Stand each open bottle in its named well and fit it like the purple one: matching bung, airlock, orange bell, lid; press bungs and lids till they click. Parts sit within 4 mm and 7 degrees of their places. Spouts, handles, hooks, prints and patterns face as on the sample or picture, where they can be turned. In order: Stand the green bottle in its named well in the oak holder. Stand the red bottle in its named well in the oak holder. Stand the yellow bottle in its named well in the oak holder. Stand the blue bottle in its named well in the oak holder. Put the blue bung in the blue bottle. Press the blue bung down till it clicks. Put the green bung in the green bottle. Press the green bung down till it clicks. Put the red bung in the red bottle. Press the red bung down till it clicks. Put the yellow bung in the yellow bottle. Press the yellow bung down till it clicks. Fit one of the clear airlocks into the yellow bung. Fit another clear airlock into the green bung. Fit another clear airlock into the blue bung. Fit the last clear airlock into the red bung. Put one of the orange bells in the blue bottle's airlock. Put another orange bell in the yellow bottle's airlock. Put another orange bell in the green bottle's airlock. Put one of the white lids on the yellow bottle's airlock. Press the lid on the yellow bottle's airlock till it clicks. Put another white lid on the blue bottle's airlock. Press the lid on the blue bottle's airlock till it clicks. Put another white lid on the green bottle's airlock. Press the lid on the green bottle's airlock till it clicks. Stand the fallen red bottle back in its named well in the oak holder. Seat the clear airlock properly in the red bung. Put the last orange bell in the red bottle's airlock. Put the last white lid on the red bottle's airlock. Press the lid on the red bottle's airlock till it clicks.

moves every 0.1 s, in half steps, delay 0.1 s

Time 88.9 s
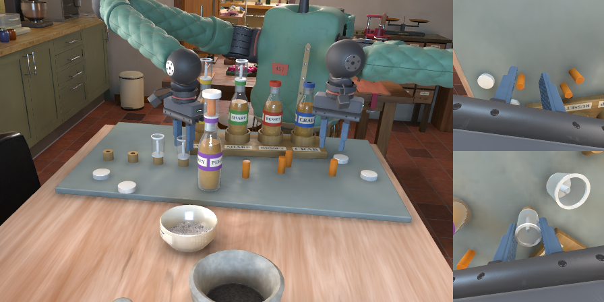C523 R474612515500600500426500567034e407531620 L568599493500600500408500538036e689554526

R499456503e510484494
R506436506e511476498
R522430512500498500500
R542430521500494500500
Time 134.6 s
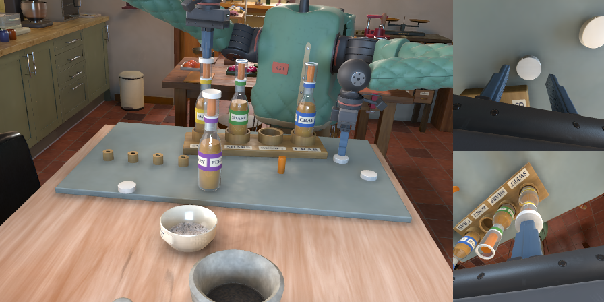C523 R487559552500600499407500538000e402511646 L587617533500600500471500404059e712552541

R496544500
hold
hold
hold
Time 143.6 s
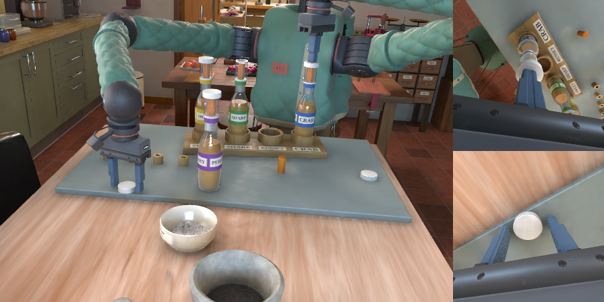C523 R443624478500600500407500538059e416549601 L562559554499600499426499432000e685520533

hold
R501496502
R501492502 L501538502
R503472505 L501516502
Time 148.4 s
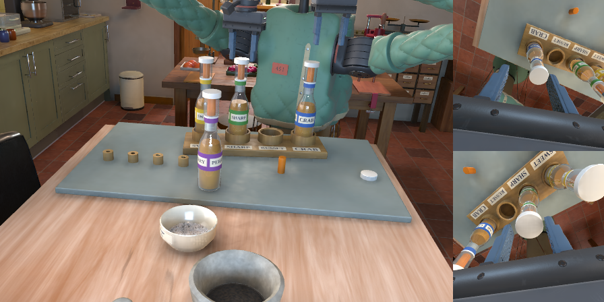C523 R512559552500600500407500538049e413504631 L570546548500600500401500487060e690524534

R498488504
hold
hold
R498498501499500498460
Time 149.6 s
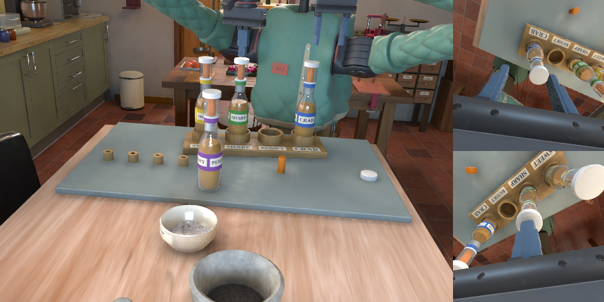C523 R512557552500600500407500538000e414503632 L570545548500600500401500487060e690524534

R499530503
R499532503
R498538504e497516488
R498544504
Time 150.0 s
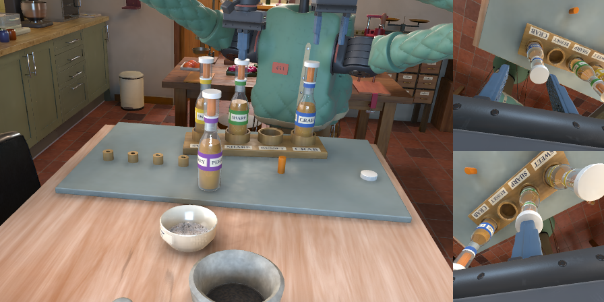C523 R512559553500600499407501538000e413504631 L570545548500600500401500487060e690524534

hold
hold
R497544502
hold
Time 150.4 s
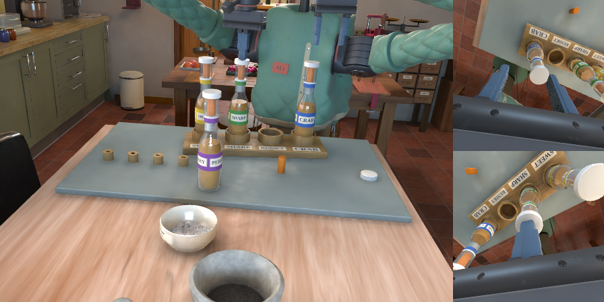C523 R512559552500600499407501538000e413504631 L570546548500600500401500487060e690525534

hold
R498518504
R496492505
R491470515504500500500
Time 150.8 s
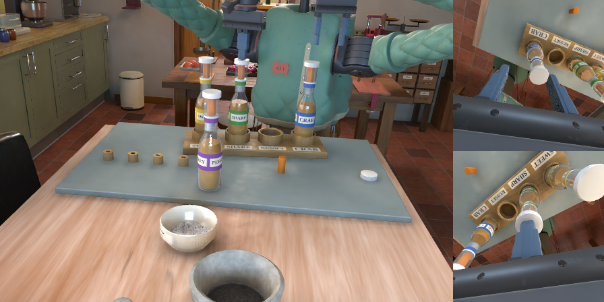C523 R512559552500600500407500538000e413504631 L570546548500600500401500487060e690525534

R482450532503500498500e491492524
R466446559507500496500e476496548
R448452582513500494540e461510562
R434466595517500494540e451526568
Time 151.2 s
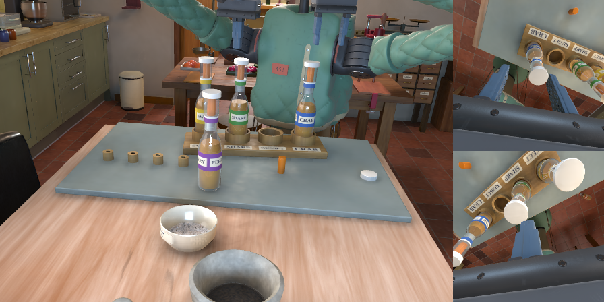C523 R507551559502600504407500538000e411503637 L570545548500600500401500487060e690524534

R430480596519500493540e450534571
R429490594519500493540e450540576
R430496595519500493540e452544577
R433500596519500493540e454548578
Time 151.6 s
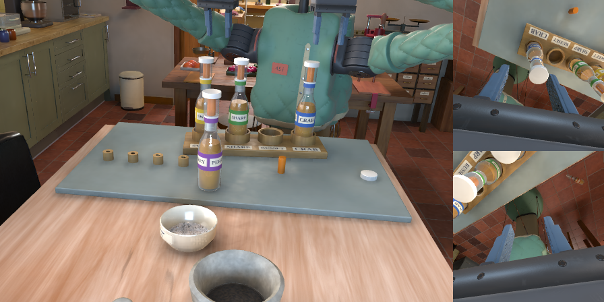C523 R493547579507598516407500538058e400508654 L570545548500600500401500487060e690525534

R434506598519500493521e457552579
R432512599519500493500e459558582
R433516596519500493500e463562580
R433526593519500493500e467566579
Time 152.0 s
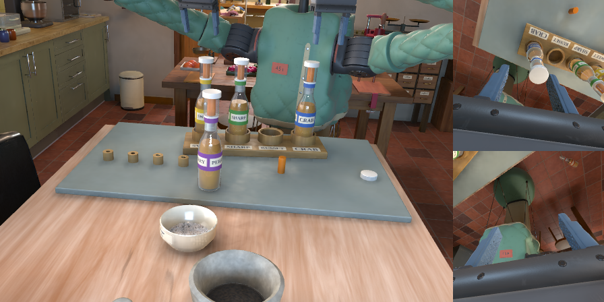C523 R479549598512595528407501538090e391518673 L570545548500600500401500487060e690524534

R440532585519500493500e474562575
R448536575516500495500
R460534560512500497500
R475532539509500499500
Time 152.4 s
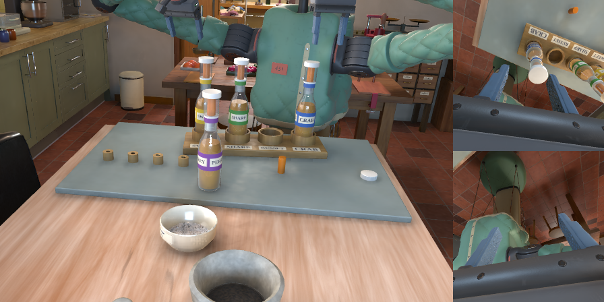C523 R467555614517591539408501538090e385531690 L569545548500600500401500487060e690525534

R488528522506500499500
R497516511
R500504504
hold
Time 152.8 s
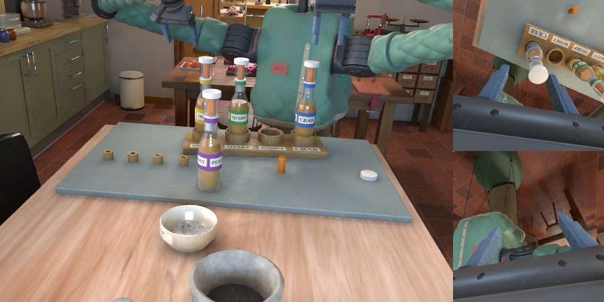C523 R464561618518589542408500538090e384537696 L570545548500600500401500487060e690525534

hold
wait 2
R506498501
R507498500
hold
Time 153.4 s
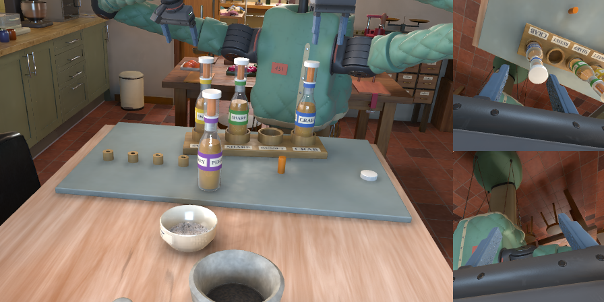C523 R464561618518589542408500538090e384538696 L569545548500600500401500487060e690525534

R504496500
hold
hold
B498500500
B488500500
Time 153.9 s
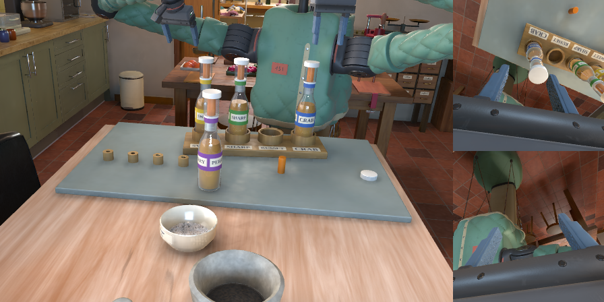C523 R465560618518589542408500538090e384537696 L570545548500600500401500487060e690525534

B472500500
B457500500
B446500501
B442500501
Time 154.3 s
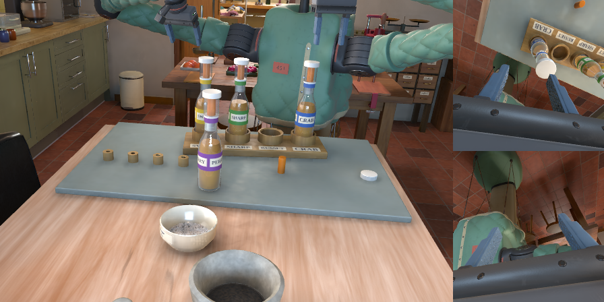C523 R468561626518589542408500538090e387537706 L573546556500600500401500487060e694524543

B443500500
B451500500
B465500500
B481500500
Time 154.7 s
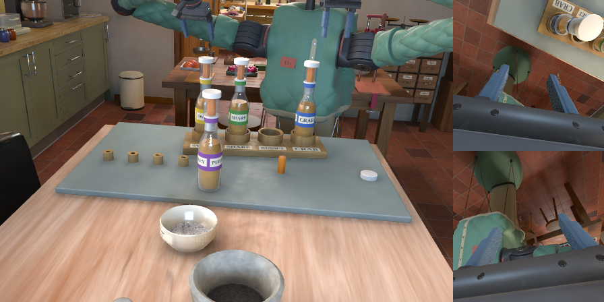C523 R478560649517589541408500538090e396537725 L583545579500600499401499487060e702525564

hold
hold
hold
hold
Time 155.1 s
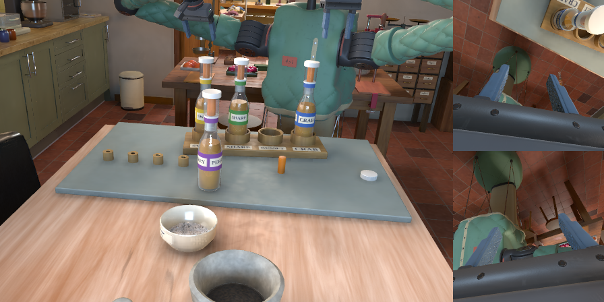C523 R478561651518589542408500538090e398537729 L583546581500600500401500487060e703525568

hold
hold
hold
hold
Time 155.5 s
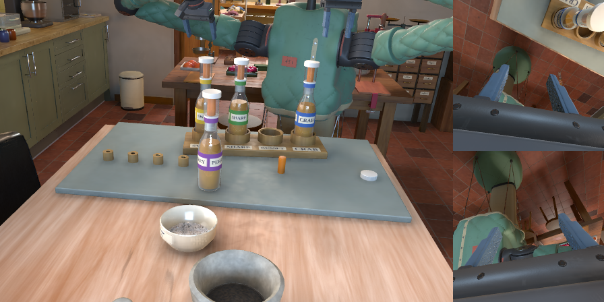C523 R479560653517589542408500538090e398537730 L584545583500600499401500487060e704524568

R494524483493504504500 L506480487500502500500
R487550468486510508500 L510462475500506500500
R479574454477514512500 L518458446500514500500e503502501
R475588445473516514500 L522468418500520500500e514494510
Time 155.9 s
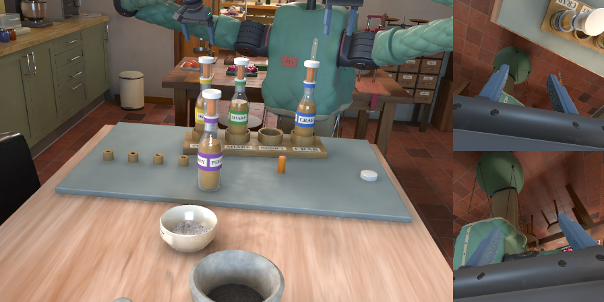C523 R477565649516591538409500541090e397539730 L584542580500600500401500488060e704524568

R471596442472516515500e494526501 L529482399500524500500e515502509
R470602444471518518500e495528503 L531494391500526500500e514502508
R467602447471520518500e494532506 L532506388500526500500e512506504
R467604455475520516500e494536506 L528514390498526501500e505514497
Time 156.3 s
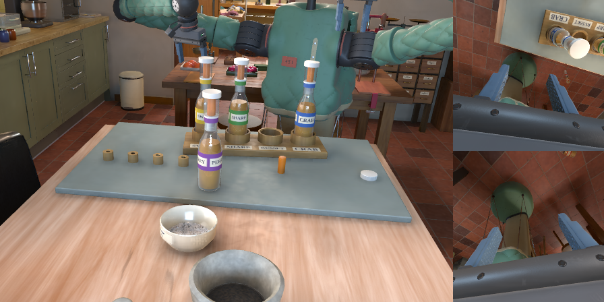C523 R471585637510598519414499551090e396545731 L589538561500600501400500504060e708524571

R465606463478522514500e495538510 L530522392498526501500e500526488
R464606473481524512500e496538512 L527530396497526499500e495530484
R463606485485526509500e496538517 L526536401497524499500
R462608495489528509500e497538514 L525542407498522501500
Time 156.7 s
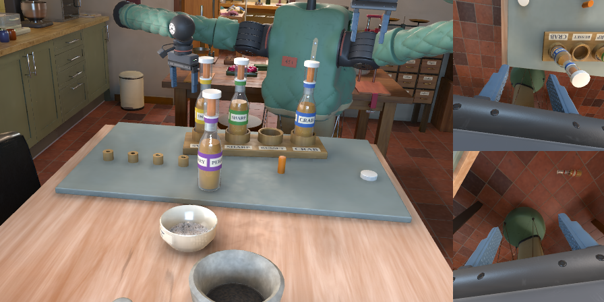C523 R464607629502600503423500564090e395553734 L594542538500600501403500522060e710528570

R462606503491530508500e498538513 L522546422500518500500
R463604509494530506500e498534513 L519546439500516500500
R458606516496532505500e498532520 L512542459
R457604522498530504500 L508532479498506501500
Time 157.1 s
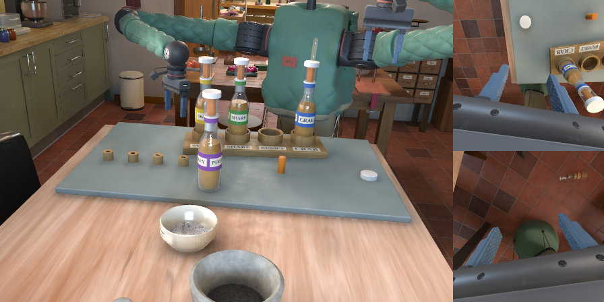C523 R455629629497600497438500579090e395560739 L599552522500600501407500536060e710534568

R456600525498530504500 L503514493
R454600528499530503500
R452596530498528504500
R450596533498526504500
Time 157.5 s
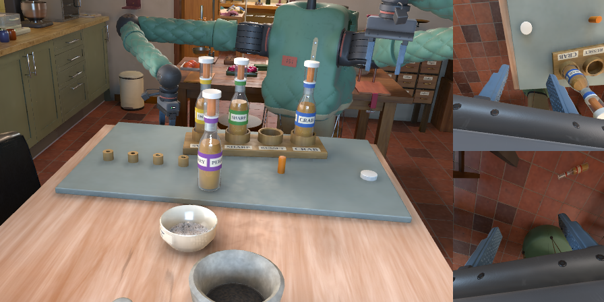C523 R446651633494600497456500590090e395567745 L599556518500600501408499538060e711536568

R448596537498526504500
R446592538498524504500
R445590541498524504500
R447590544499524506492
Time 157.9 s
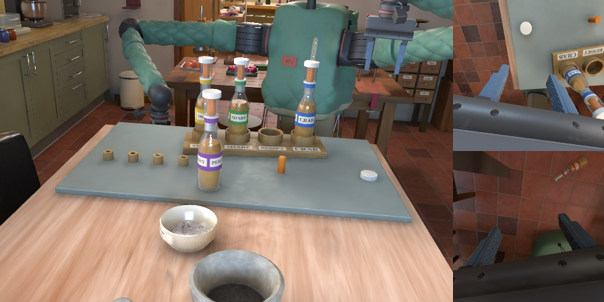C523 R435671640491600497474500596090e396572752 L599556518500600500408500538060e711536568

R446590545499524506500
R445588548497522507500e499508503
R445588551499522506500
R447584552500524507500
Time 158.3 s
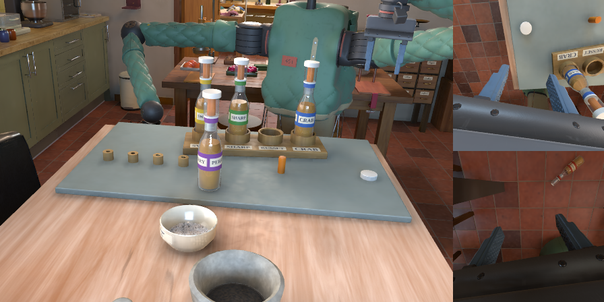C523 R424690650488599498490500599082e397575757 L599556518500600500408500538060e711536568

R450584557503524508500
R451586558503526508500
R454584559503526508500
R458584561505528508500
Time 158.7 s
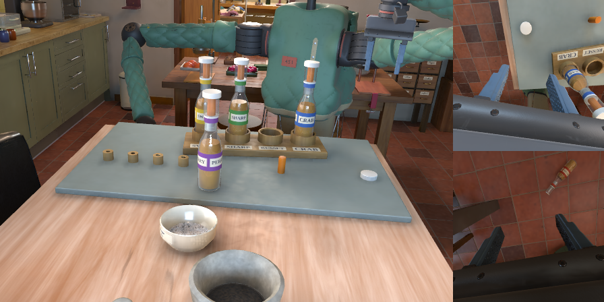C523 R413709661483599502507500600082e397577757 L599556518500600500408500538060e710536568

R460586565507528507500e492518458
R462584564507528507500e491516451
R464586567508528509500
R468586567510528508500
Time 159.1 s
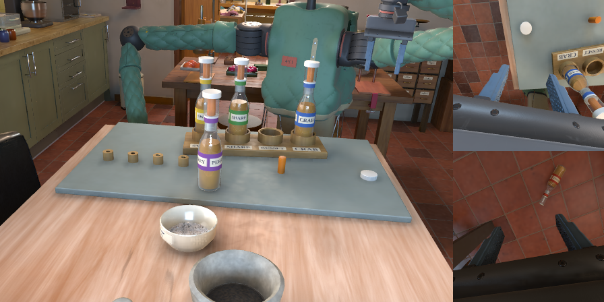C523 R404727673479597510527496596082e396580751 L599556518500600500408500538060e711536568

R472590569511528507500
R475586565510528505500
R477590569512528504500
R480588567514526503500e500548425
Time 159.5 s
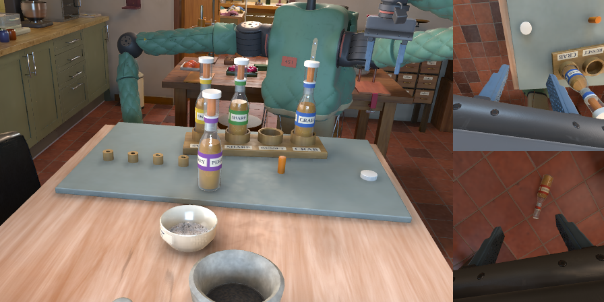C523 R398746687478595521546491588082e395587742 L599556518500600500408500538060e710536568

R485594566515526502500
R486592561515524502500
R491596565515524502500
R493592561514522500500 L504498502
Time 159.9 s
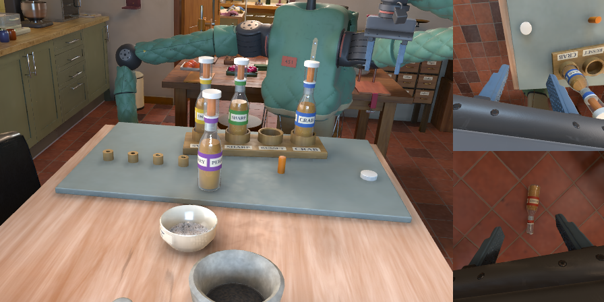C523 R394766700481592535562483577082e396598728 L599556518500600500408500538060e711536568

R496594561514522500500
R497590556514520500500
R498584550513518499500e536594466
R499568540512516500500e535586495 L503498501
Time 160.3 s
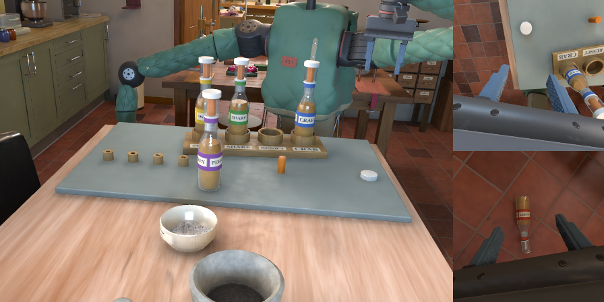C523 R392786713488587547573476564082e401615718 L599556519500600500408500538060e711536568

R500538526507510500500
hold
R500496500
hold
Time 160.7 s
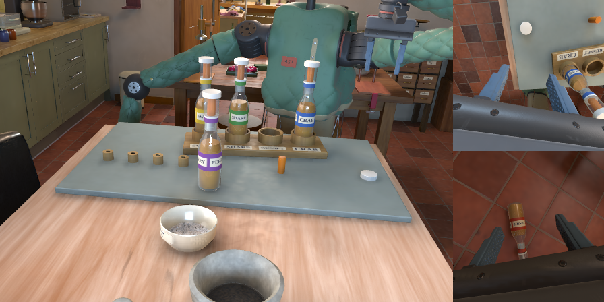C523 R392796718492584553577472557082e406626718 L599556519500600500408500538060e711536568

hold
hold
R498496501
R497494499 L506496501
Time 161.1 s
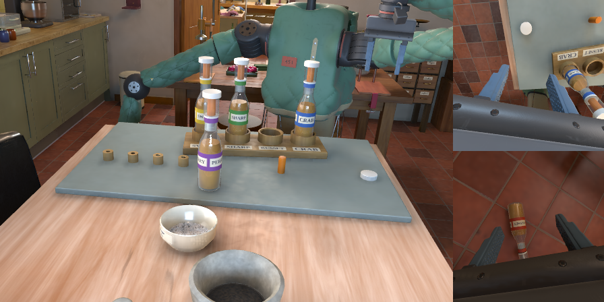C523 R392795718492585553577472557082e406626718 L599556518500600500408500538060e711536568

hold
L506498501
hold
hold
R501512509502502499500e511524507
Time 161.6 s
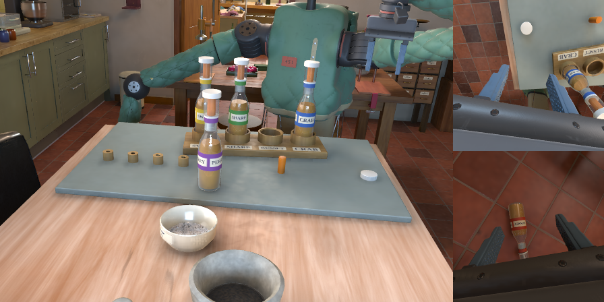C523 R392795718492585553577472557082e405626718 L600556518500600500408500538060e711536568

R501524516504506500500e519540512
R501520516e517536508
R500504504
hold
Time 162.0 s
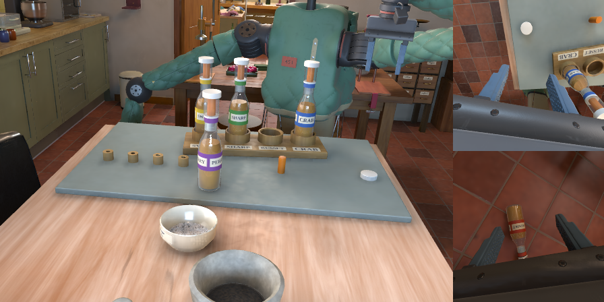C523 R392799720494583555579470554082e408631720 L599556518500600500408500538060e711536568

hold
hold
hold
R501500502 L503500501
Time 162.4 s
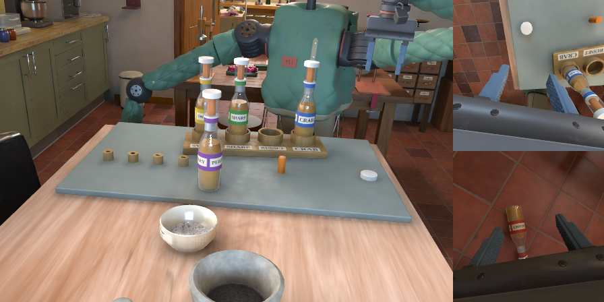C523 R392799720494584555579471554082e408631720 L600556518500600500408500538060e711536568

R501510502e504518495 L503510501e489514493
R502522499e502532496 L504524502e489528493
R502536499e502546496 L504540502e491544494
R500546500e506554494 L503548501e491548494
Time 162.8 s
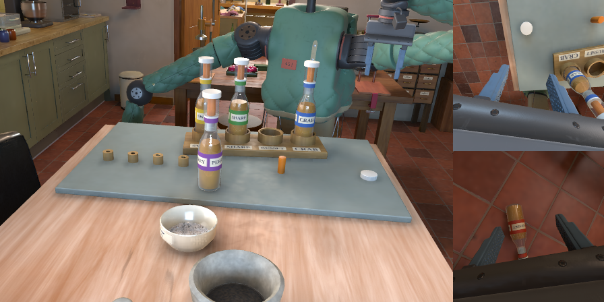C523 R392803720494584555579471554082e408634720 L600560518500600500408500538060e711539568

R501552502e508560490 L503552501e491552494
R500548500e506556491 L503548501e491550494
R500542500e504550495 L504544502e491546494
R502540499e503548498 L504542502e491544494
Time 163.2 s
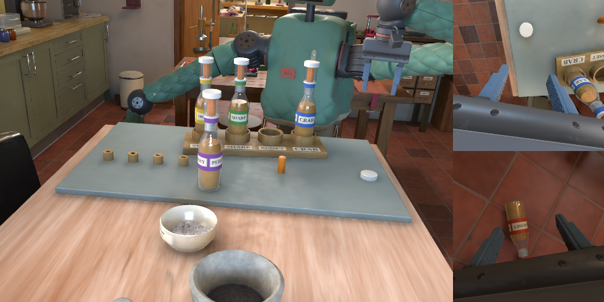C523 R392814720494584555579471554082e409644719 L599571518500600500408500538060e711549568

R503538501e503548498 L504540502e491544494
R500536500e501544497 L503536501e489542493
R500536500e501546497 L503538501e489544493
R500538500e502548496 L503540501e490546495
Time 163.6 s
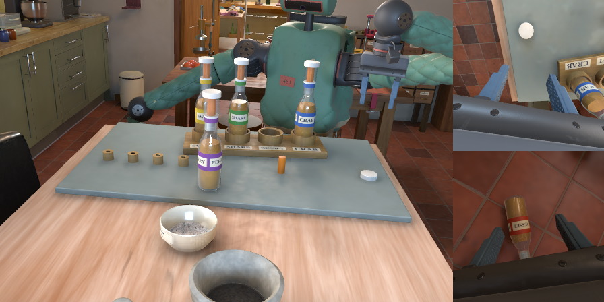C523 R392822720494584555579471554082e409653719 L600579518500600500408500538060e711557568

R501540502e504550495 L504544502e491546494
R500538500e502546496 L504538502e491542494
R502536499e501546497 L504536502e490544495
R500526500e497536502 L503526501e487538494
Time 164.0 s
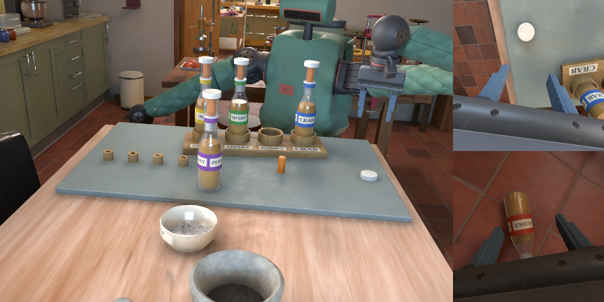C523 R392831720494584555579471554082e409662719 L600588518500600500408500538060e711566568

R501514502e498522501 L501516502e489526493
hold
hold
R500498500
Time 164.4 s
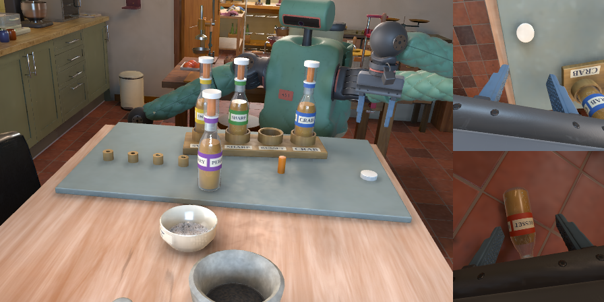C523 R392834721493584555579471554082e408665720 L599591518500600500408500538060e711571568

hold
hold
R500508493
R502524480502502499488
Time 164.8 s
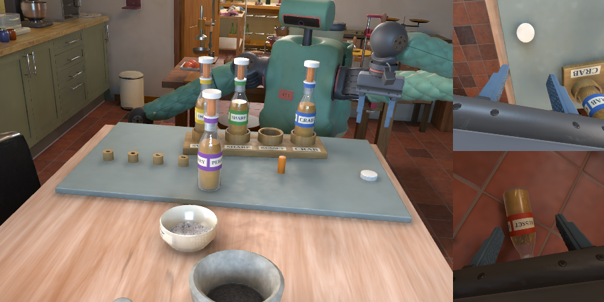C523 R392834720494584555579471554082e408666720 L599591518500600500408500538060e711571568

R501542476502502496500
R501552483502504496500
R499556498
R500554512
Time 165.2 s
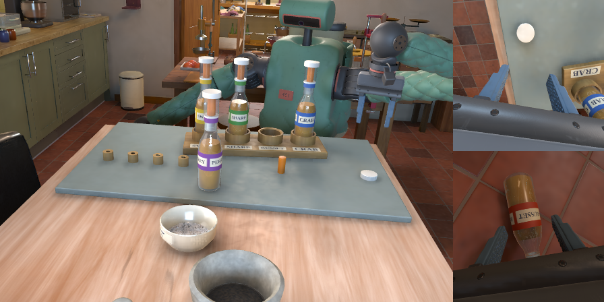C523 R392844717497583556579468552070e413675715 L599591518500600500408500538060e711571568

R499548522
R499538524
R498526520
R499514510500500500500
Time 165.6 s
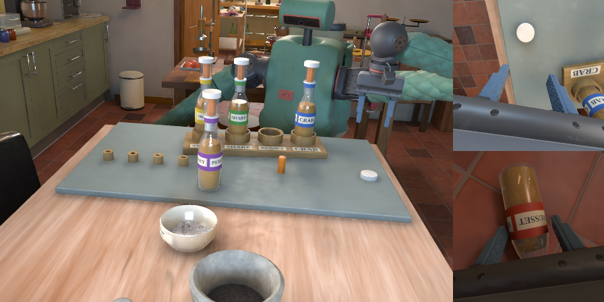C523 R392853721497583556579468552070e421686714 L599591518500600500408500538060e711571568

R500506504
hold
hold
R500496500500500500477
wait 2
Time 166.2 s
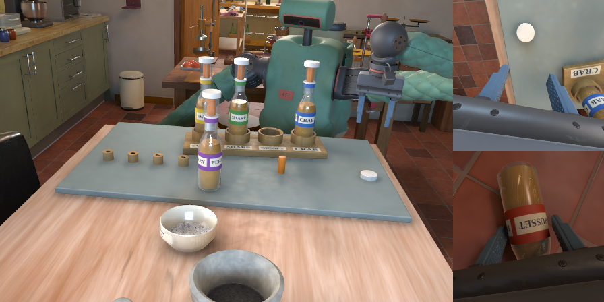C523 R391855722497583556579467552070e423689714 L599591518500600500408500538060e711571568

hold
hold
hold
R500492500
R501474502
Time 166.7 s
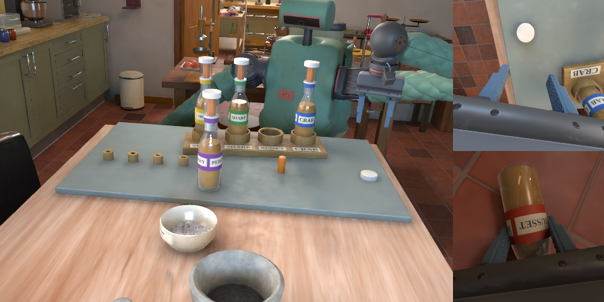C523 R391855722497583556579467552056e423689714 L599591518500600500408500538060e711571568

R500456500
R498450501
R502458499500500500500
R500474500
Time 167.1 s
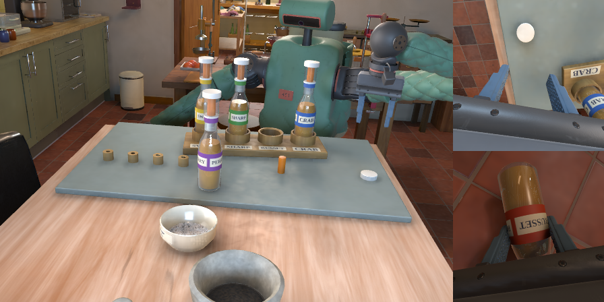C523 R391848722497583556579468552056e418682716 L599591518500600500408500538060e711571568

R500488500 L503498501
hold
hold
R500492500
R500486500e502494492 L504490502e491494494
